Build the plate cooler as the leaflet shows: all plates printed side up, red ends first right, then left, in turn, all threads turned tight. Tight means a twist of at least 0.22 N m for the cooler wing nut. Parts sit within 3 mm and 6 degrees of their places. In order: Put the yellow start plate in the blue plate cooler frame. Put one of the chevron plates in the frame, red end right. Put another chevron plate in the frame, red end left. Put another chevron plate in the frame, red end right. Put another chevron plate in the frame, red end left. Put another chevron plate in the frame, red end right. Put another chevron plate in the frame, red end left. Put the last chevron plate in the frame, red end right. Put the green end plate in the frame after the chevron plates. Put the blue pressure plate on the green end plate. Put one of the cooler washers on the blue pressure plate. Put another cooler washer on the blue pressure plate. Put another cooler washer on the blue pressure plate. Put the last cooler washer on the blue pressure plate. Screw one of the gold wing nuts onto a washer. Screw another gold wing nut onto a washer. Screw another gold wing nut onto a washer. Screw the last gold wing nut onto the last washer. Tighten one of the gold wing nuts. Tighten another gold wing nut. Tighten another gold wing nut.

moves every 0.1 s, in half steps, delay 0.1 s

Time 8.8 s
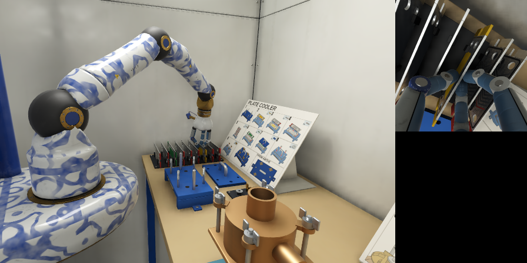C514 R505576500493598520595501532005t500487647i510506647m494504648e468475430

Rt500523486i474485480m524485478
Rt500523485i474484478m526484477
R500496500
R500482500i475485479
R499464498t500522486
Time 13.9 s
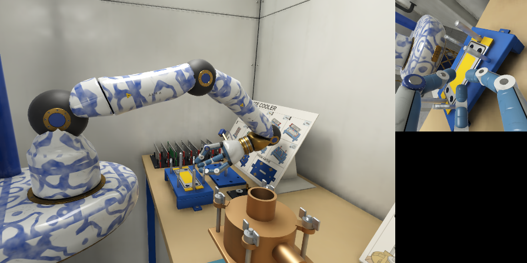C514 R505569428410543490541590512018t500483646i514508646m485509646e500497406

R533482615507496439500
R537494629513496438500
R537498637517496438500
R535500638520498442500
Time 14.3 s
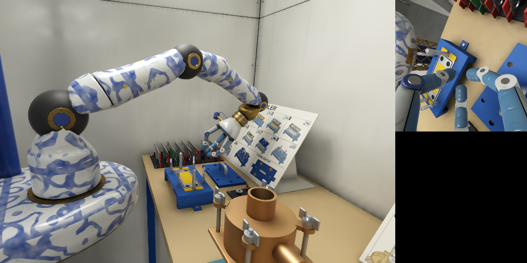C514 R511564451434574490572567518020t500482646i515509646m484509647e490488415

R529500639523498445500
R523500639528496448500
R518502637529496452500
R512502624528498460500
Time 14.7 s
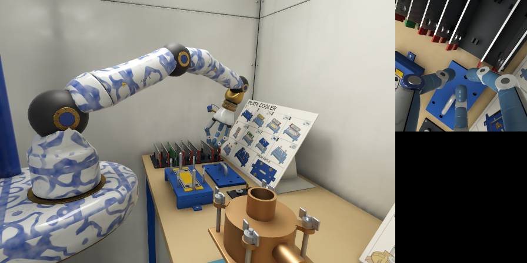C514 R518565481467595501591531527020t500482646i515509646m484509647e481486425

R504506605526498467500
R502516570520498477500
R501526539512500486500
R501540516
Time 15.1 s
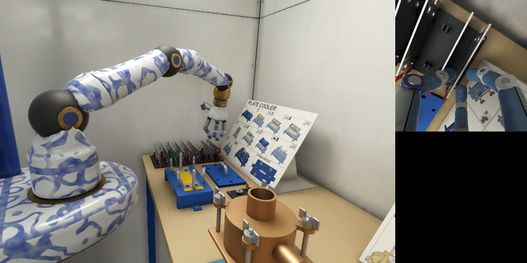C514 R520567503490598517595504532020t500482646i515509646m484509647e475487431

R502544506
R500536500
R501524498
R499512498
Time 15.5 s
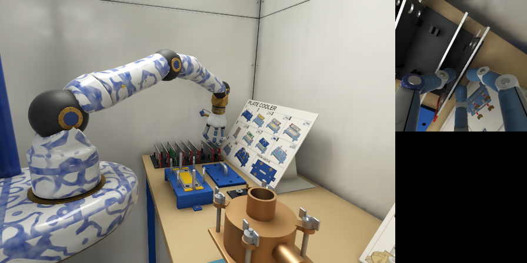C514 R520575505492598519595501532020t500482646i515509646m484509647e475490433

hold
R500500500
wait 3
Rt500504500i497498500m504497500
hold
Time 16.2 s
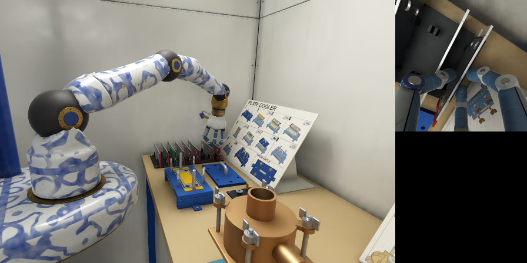C514 R521576505492598519595501532020t500482646i515509646m485509647e475491433

Rt500504500i496498500m504497500
Rt500504500i496498500m505497500
Rt500504500i496498500
Rt500504501i496498501m505497500
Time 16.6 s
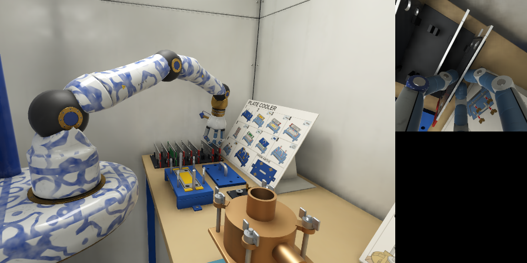C514 R521576505492598519595501532009t500487646i511506646m490506647e475491433

Rt500499500i496498500m505497499
Rt500499500i500499500m505497499
Rt500507497i494496496m507496496
Rt500516492i484490488m516490488
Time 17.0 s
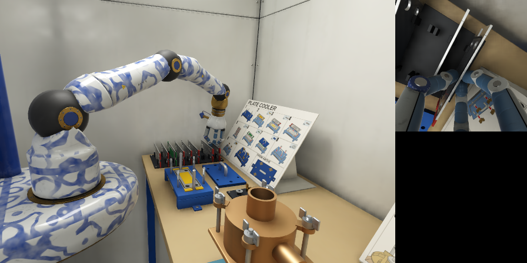C514 R521576505492598519595501532004t500487647i509505647m494504647e475491433

Rt500523487i475486480m525485479
Rt500523485i474485478m525484477
R500488500
R500472500t500522486i475485479
R501450496
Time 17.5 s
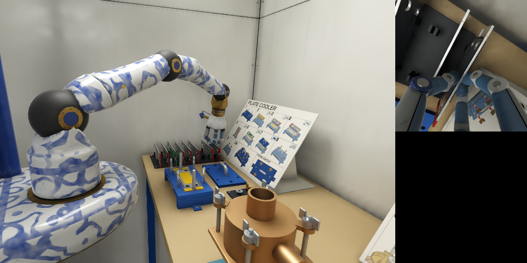C514 R520576505492598519595501532000t500491646i506504645m496504645e475490433

R500428487499500502500
R500424466492500509500
R501438439486500517500
R496454409480500525500
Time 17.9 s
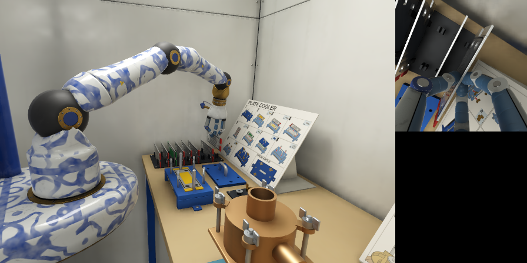C514 R520563502490598518595504532000t500491646i506504645m496504645e475485430

R490460384474500533500
R482464370473502542500
R474470364474502545500
R467480362475502549500
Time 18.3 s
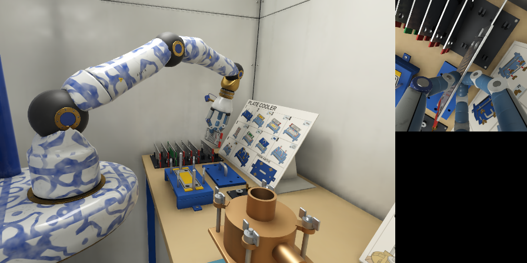C514 R518554479469595503591529528000t500491646i506504645m496504645e479479423

R461490363477502555500
R457502365480502558500e535508462
R451514366484504563500
R450526375486504565500
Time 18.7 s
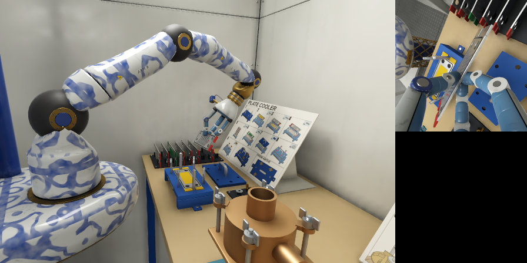C514 R510551450437577490575564520000t500491646i506504645m496504645e485476413

R456536390491506561500
R466536416494506550500
R477528444498504536500
R487518471500500521500
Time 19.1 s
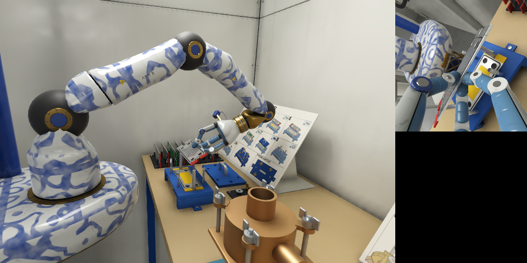C514 R500556428411545490543589513000t500491646i506504645m496504645e494483405

hold
R497502497499500502500
hold
hold
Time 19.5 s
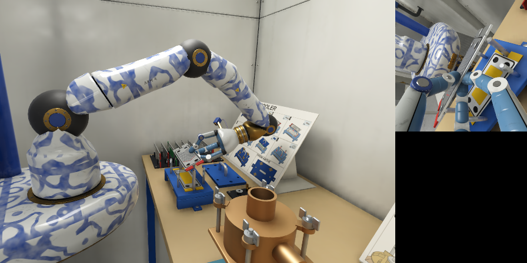C514 R498558424407536491535593512000t500491646i506504645m496504645e496487404

R499510498498500499500
R499520498496500499500
R500524500
R500526500
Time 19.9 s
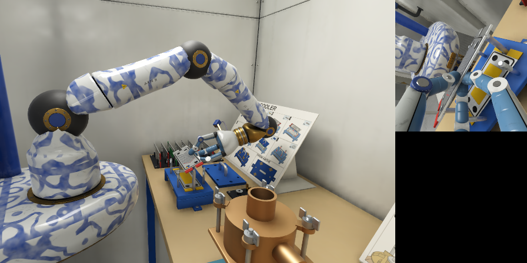C514 R498561423407536490535593511000t500491646i506504645m496504645e497488404

R500532500
R500536500
R498544499
R498544499
